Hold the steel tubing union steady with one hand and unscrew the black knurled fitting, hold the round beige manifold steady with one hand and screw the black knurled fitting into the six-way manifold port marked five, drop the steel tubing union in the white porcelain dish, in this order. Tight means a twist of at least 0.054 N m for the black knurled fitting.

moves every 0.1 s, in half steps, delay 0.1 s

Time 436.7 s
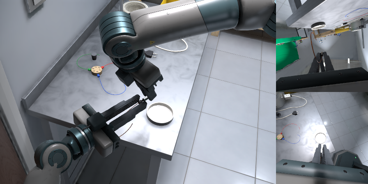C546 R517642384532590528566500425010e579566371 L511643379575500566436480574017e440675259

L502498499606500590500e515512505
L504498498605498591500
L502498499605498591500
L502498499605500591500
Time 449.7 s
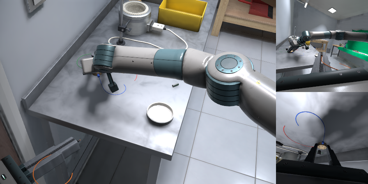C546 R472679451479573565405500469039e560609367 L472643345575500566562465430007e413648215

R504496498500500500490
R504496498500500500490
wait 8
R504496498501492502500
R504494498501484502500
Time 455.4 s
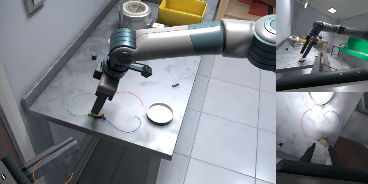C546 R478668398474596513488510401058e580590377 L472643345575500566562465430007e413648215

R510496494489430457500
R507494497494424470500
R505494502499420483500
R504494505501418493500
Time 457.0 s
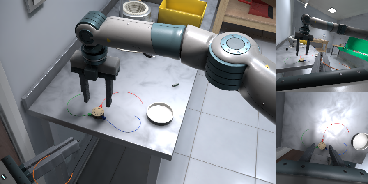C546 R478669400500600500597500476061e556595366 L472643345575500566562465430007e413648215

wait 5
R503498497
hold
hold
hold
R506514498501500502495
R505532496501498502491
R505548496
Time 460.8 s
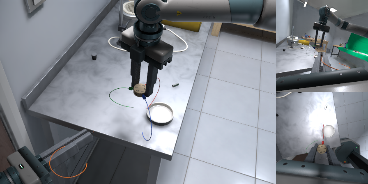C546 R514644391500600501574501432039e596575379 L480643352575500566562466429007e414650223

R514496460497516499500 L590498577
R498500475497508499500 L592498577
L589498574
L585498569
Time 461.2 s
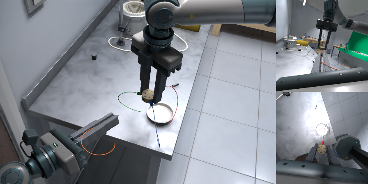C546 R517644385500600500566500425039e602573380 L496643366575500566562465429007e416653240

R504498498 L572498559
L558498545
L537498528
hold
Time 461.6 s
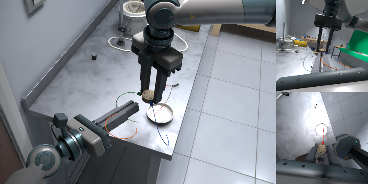C546 R517644385500600500566500425039e602573380 L507643376575500566562466429007e420653254

hold
hold
hold
hold
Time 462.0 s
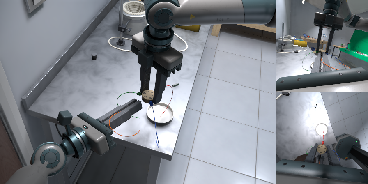C546 R517644385500600500566500425039e602573380 L509643377575500566562465430007e420652257

hold
hold
hold
hold
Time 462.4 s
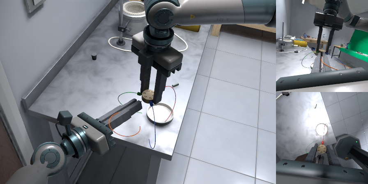C546 R517644385500600500566500425039e602573380 L509643377575500566562466430007e420652257

hold
hold
hold
hold
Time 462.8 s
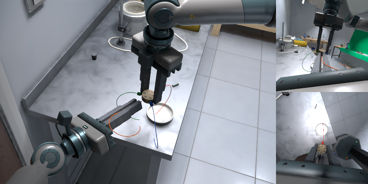C546 R517644385500600500566500425039e602573380 L508643377575500566562466430007e420652257

hold
hold
hold
hold
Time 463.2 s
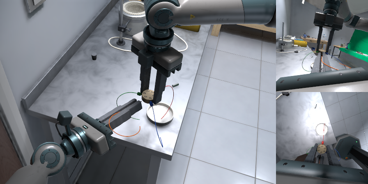C546 R517644385500600500566500425039e602573380 L508643377575500566562466430007e420652257

hold
hold
hold
hold
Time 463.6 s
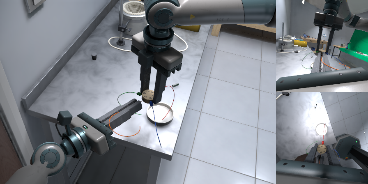C546 R517644385500600500566500425039e602573380 L508643377575500566562465430007e420652257

hold
hold
hold
hold
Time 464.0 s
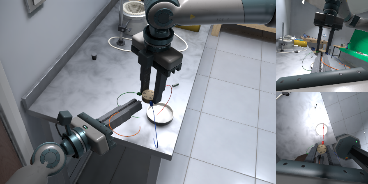C546 R517644385500600500566500425039e602573380 L508643377575500566562465430007e420652257

hold
hold
hold
hold
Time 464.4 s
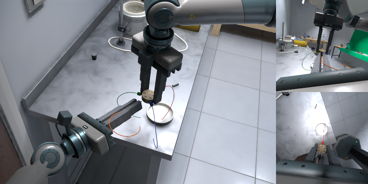C546 R517644385500600500566500425039e602573380 L508643377575500566562466430007e420652257

hold
hold
hold
hold
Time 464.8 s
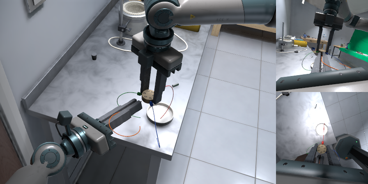C546 R517644385500600500566500425039e602573380 L508643377575500566562466430007e420652257

hold
hold
hold
hold
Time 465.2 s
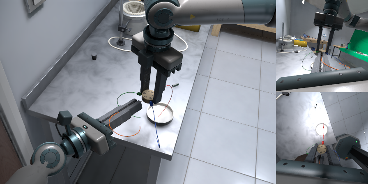C546 R517644385500600500566500425039e602573380 L508643377575500566562466430007e420652257

hold
hold
hold
hold
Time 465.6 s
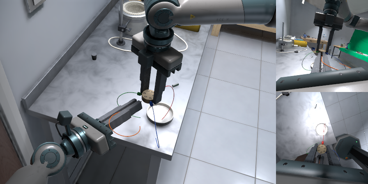C546 R517644385500600500566500425039e602573380 L508643377575500566562465430007e420652257

hold
hold
hold
hold
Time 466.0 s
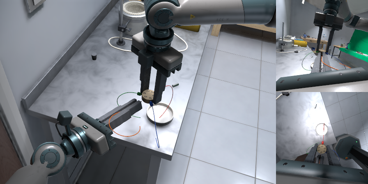C546 R517644385500600500566500425039e602573380 L508643377575500566562465430007e420652257

hold
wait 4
L504498500
L505498502
L508498503
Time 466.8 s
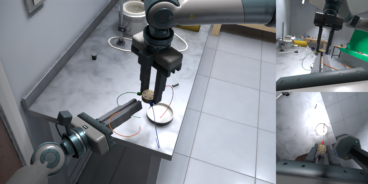C546 R517644385500600500566500425039e602573380 L509643377575500566562465430007e420652257

L508498503
L508498503
L508496503
L508496503
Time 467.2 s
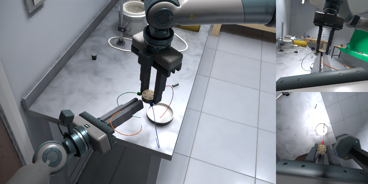C546 R517644385500600500566500425039e602573380 L510643378575500566562465430007e421652258

L509498505
L509498505
L510498504
L510498503
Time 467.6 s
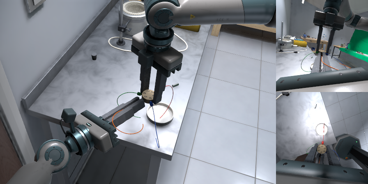C546 R517644385500600500566500425039e602573380 L511643379575500566562466430007e421652259

L510498503
L509498505
R501498497 L501498497
hold
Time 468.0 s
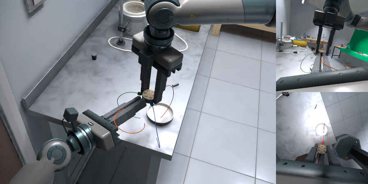C546 R518644385500600500566500425039e602573380 L512643380575500566562466430007e421652260

hold
hold
hold
hold
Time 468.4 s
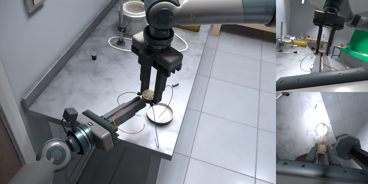C546 R517644385500600500566500425039e602573380 L511643379575500566562466430007e421652260

hold
hold
hold
hold
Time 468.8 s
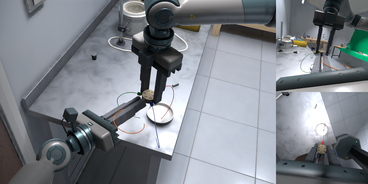C546 R517644385500600500566500425039e602573380 L511643379575500566562466430007e421652260

hold
hold
hold
hold
L504498500506500504500
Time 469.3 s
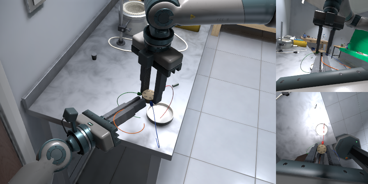C546 R517644385500600500566500425039e602573380 L511643379575500566562466430007e421652260

L504498500534500531500
L504498500567500559500
L504498498594500580500
L502498499603500587500
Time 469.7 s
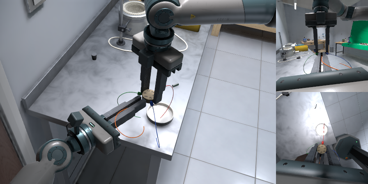C546 R517644385500600500566500425039e602573380 L511643380575500566566497425007e423654260

L502498499605500591500e536550498
L502498499605500591500
L504498498607500592500
L504498498606500590500
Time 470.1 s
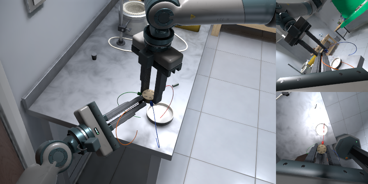C546 R517644385500600500566500425039e602573380 L511643380575500566541579454007e430665259

L504498498606500590500e531532502
L502498499605500591500
R502498499 L502498499605500591500
L504498498605500591500
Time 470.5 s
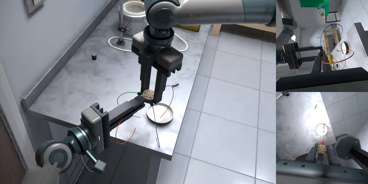C546 R517644385500600500566500425039e602573380 L511643380575500566495600506007e434669259

L504498498605500591500
L504498498605500591500
L502498499605500591500
L502498499606500590500
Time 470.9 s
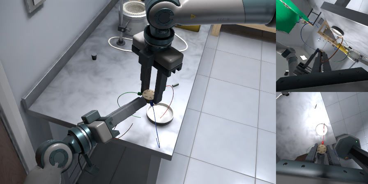C546 R517644385500600500566500425039e602573380 L511643380575500566448561559007e438673259

L502498499606500590500e517514504
L502498499606500590500
L501498497605498591500
L501498497605498591500
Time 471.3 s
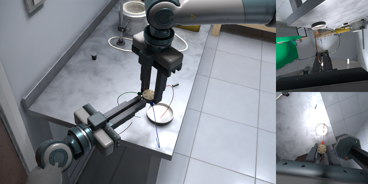C546 R517644385500600500566500425039e602573380 L511643380575500566437472572007e442676259

L501498497605500591500
L502498499605500591500
L502498499606500590500
L502498499606500590500
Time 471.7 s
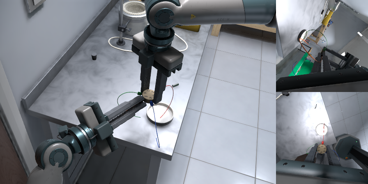C546 R517644385500600500566500425039e602573380 L512643380575500566471410533007e445678260

L501498497606500590500
L501498497600498586500
L501498497571498562500
hold
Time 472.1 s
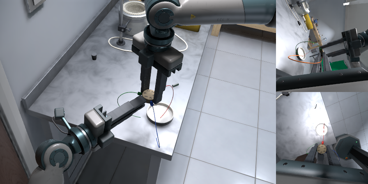C546 R517644385500600500566500425039e602573380 L512643380575500566516403481007e446680260

hold
hold
hold
L502498499500500500500
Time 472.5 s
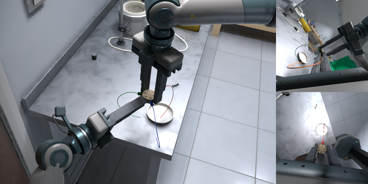C546 R517644385500600500566500425039e602573380 L512643380575500566525407473007e447680260

hold
hold
L501498497500500500515
L501498497500500500510
hold
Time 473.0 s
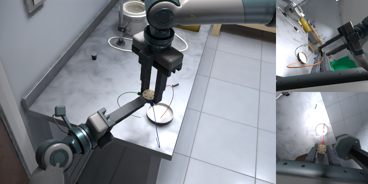C546 R518644385500600500566500425039e602573380 L512643380575500566524407472010e447680260

hold
hold
hold
L502498499497500497500
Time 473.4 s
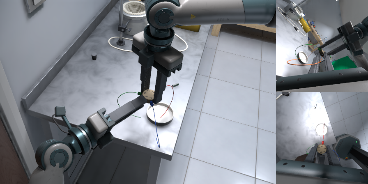C546 R517644385500600500566500425039e602573380 L512643380575500566524407473017e447680260

L502498499470500474500e492494501
L502498499436500444500
L499498498410500423500
L501498497399500412500
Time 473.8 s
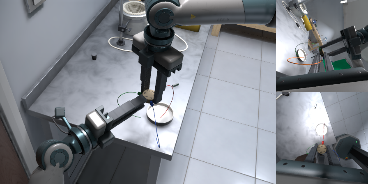C546 R518644385500600500566500425039e602573380 L512643380575500566511401488017e446679260

L501496497395500409500
L501496497395500409500
L502496499394500410500
L502498499394500410500
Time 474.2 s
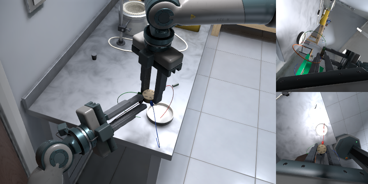C546 R517644385500600500566500425039e602573380 L511643380575500566459421546017e444678259

L502498499395500409500
L501500497395500409500e485486500
L501498497395500409500
L501498497395500409500
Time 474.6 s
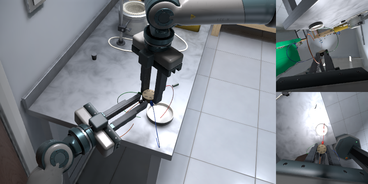C546 R517644385500600500566500425039e602573380 L512643380575500566434492575017e442676259

L501498497395500409500
L501498497395502409500
L502498499395502409500e480478504
L502498499395500409500
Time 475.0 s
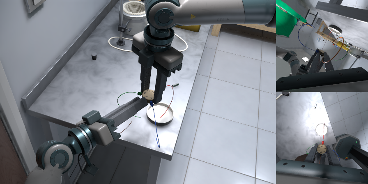C546 R517644385500600500566500425039e602573380 L511643380575500566452569554017e439674259

L502498499396500411500
L501498497395500409500
L501498497395500409500
L501498497395500409500
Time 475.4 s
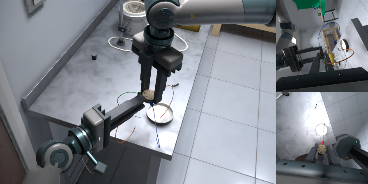C546 R517644385500600500566500425039e602573380 L511643380575500567502600498017e434669259

L503498497395502409500e472466505
L504496498395502409500
L502496499395500409500
L502498499395500409500
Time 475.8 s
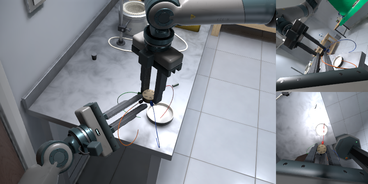C546 R517644385500600500566500425039e602573380 L512643380575500566551565443017e429663259

L501498497396500411500
L501498497400500414500
L501498497427500437500
L501498497460500467500
